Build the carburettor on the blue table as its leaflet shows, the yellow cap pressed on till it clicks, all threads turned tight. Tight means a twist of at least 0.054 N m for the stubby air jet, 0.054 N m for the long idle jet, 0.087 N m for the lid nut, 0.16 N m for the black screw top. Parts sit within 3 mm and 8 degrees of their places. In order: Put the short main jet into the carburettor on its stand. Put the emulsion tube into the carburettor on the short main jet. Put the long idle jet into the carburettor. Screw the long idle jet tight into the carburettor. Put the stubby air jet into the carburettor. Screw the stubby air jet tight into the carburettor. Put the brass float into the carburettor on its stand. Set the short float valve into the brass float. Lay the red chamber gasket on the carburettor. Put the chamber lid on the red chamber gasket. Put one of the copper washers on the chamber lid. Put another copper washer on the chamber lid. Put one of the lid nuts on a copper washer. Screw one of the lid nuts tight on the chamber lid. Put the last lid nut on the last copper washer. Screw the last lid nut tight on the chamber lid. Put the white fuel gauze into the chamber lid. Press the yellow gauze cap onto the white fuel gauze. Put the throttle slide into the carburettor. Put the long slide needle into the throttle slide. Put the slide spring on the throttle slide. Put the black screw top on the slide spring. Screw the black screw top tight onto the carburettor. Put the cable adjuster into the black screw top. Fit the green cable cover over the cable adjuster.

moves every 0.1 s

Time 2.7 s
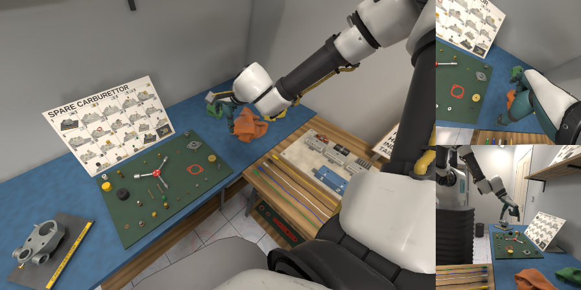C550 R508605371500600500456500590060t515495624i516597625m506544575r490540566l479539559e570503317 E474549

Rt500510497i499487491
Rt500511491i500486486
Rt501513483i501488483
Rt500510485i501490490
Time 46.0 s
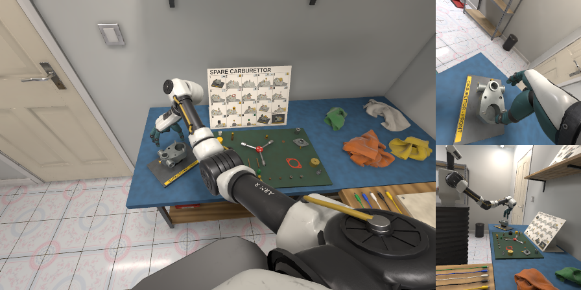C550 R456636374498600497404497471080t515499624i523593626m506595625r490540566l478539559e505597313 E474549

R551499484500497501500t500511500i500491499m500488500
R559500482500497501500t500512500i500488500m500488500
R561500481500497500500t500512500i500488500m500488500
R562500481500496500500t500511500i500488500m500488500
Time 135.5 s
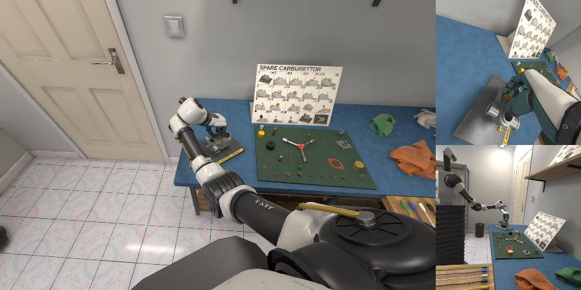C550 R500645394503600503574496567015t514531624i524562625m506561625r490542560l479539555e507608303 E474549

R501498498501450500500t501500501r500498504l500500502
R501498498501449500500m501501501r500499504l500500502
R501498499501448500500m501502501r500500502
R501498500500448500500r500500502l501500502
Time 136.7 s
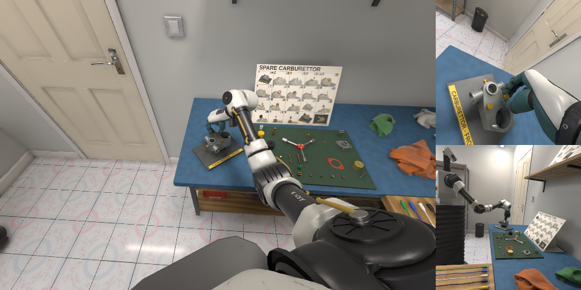C550 R500645394496600502403496522008t516535625i524558626m507558626r490540566l479539560e540610312 E474549

R499498500499458501500t500499500i500494500m500499500
R499498499499465501500t499505498i499497499m500498499
R499498498499476500500t499511496i498495498m499496498r500501498l500500498
Rt499517494i498494497m499493497r500500497l501500497
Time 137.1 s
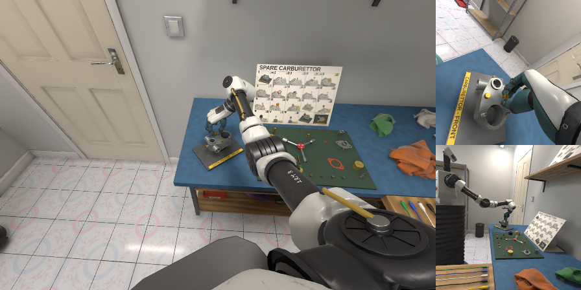C550 R500645394496600499402495480006t516536625i524557626m506557625r490540565l478539559e534595324 E474549

R499498498499505500500
R499497498500520500500i499492497r500500497l501501497
R499497497500530500500m500496498r500500497
R499497497500539500500l501500498
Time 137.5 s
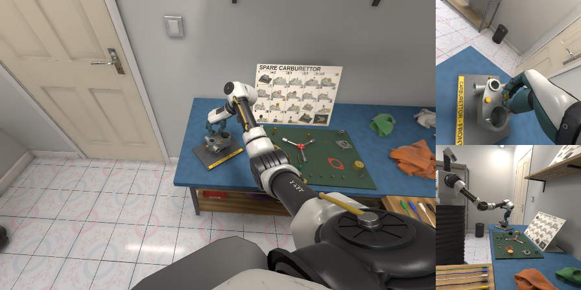C550 R500645394496600501401496510004t514537624i524556625m506556625r490540561l479540555e538603318 E474549

R499498498500547501500i498493497r500500497l500500498
R498498498500551501500
R498498498500552500500t502515495m500495497r500501497l500500498
R498498498500552500500
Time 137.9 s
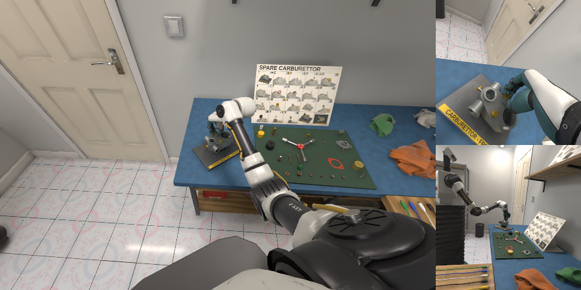C550 R500645394497600503431495572004t514537624i524557625m506556625r490541559l479540553e539617304 E474549

R498498499500552500500t503515495r500501498l500501498
R498498499500552500500
R498498499500552499500
R498498499500552499500m500494498r500501499l500501499
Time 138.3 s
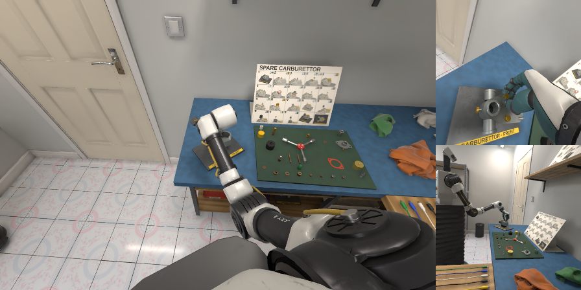C550 R500645394499600505496495600004t514537624i524557625m506557625r490541557l478541552e525621294 E474549

R498498500500552498500
R498498500500553498500
R499498500500553499500t504514495r499501499
R499498500500552499500
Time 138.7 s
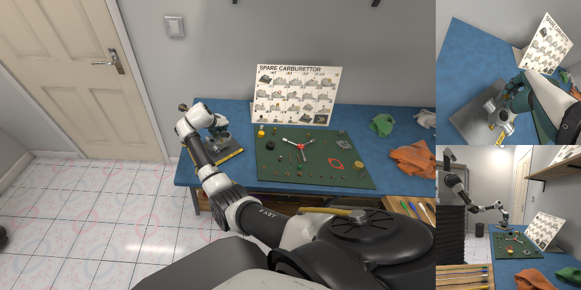C550 R500645394502600504564495577004t514537624i524557625m506556625r490542556l478542551e511615297 E474549

R499498500499551499500
R499498500499546499500
R500498500499539499500
R500498499499527499500t502507498i499497499m500497499
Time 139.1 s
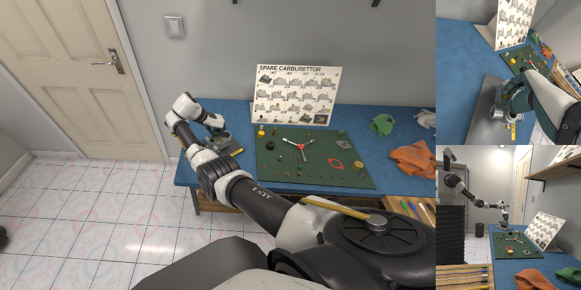C550 R500645395504600502596495527004t514537624i524557625m506557625r490543556l478542551e503599310 E474549

R501498499499514499500t500499500i500501500m500500499
Rt500497500i500503500m500502500
Rt500496500i500504500m500504500
R500498498t501497500i500504500m500504500
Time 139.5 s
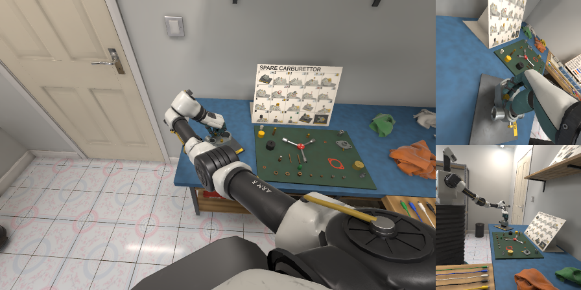C550 R500645395505600501598495520011t513534624i524560625m506560625r490543556l478542551e502593314 E474549

hold
Rt501498500i500501500
Rt500498500
Rt500499500
R500497498r500500503l500499504
Rr500499504l500499503
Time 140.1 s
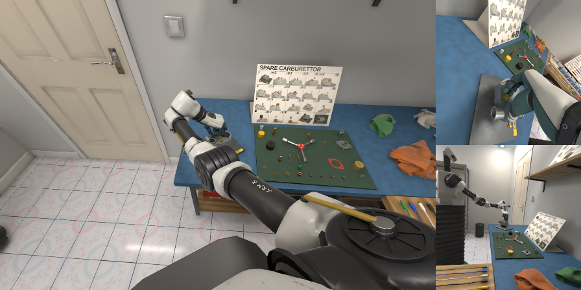C550 R500645394505600501598495521015t514531624i524562625m506562625r490543556l478541551e502593313 E474549

R500498498t501500500m500501500r500498507l501498506
Rr500499504l501499503
Rr500501504l500500503
Rr500500502l500500502
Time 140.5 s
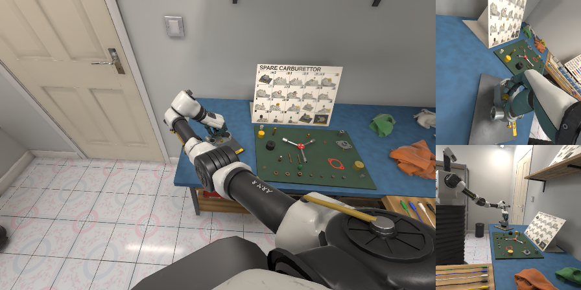C550 R500645394505600501598495521016t515531624i524562625m506562625r490541563l478540557e502594313 E474549

R499498498500497500500r500500502
R499498498500485500500
R500498498500473500500r500499501l501500501
R501499498501462500500r500499501
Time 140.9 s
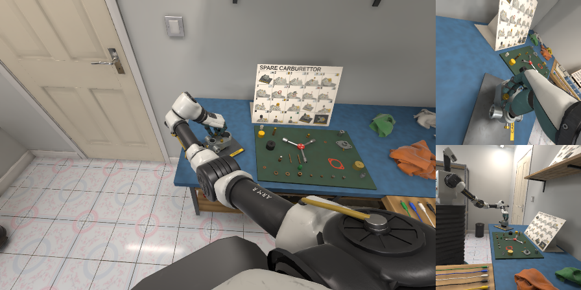C550 R500645394505600501592495539016t515531624i524562625m506563625r490541565l478539558e504601308 E474549

R501498498501454500500
R501499497500450500500r500500501
R501498498500449500500
R500498499501448500500
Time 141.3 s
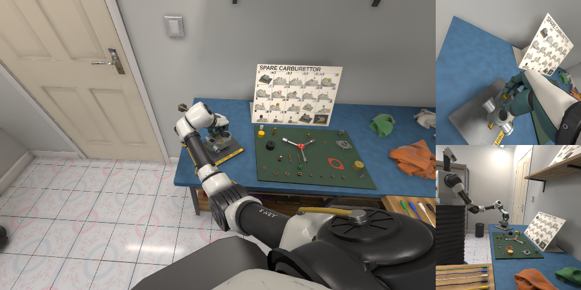C550 R500645394502600503548496588015t515532624i524562625m506562625r490540566l479539559e512616296 E474549

R500498499501447500500
R501498499501449500500
R501498499500448500500
R500498499500448500500
